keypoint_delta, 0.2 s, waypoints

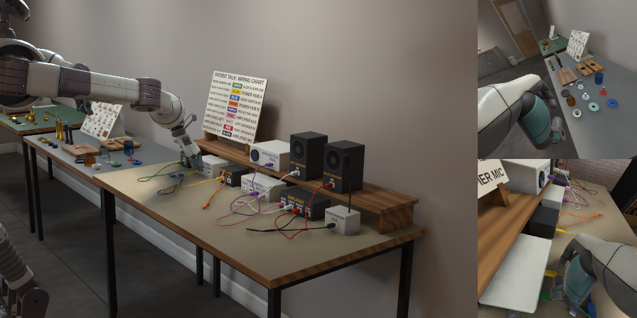R -188 731 2581, 17 93 32, 44 22 -87, 7, tips 24 39 133, 26 78 135, 9 54 93. L -728 535 2826, 20 97 14, 59 0 -81, 11, tips 24 -36 133, 26 -80 135, 8 -54 93. Base. Camera 1571, 0 26 97, 100 0 0

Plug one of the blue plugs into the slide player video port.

R475467480493500503500502496t500500500i500500500m500500500 L500500499t500500500i500500501m500500500 B500500500
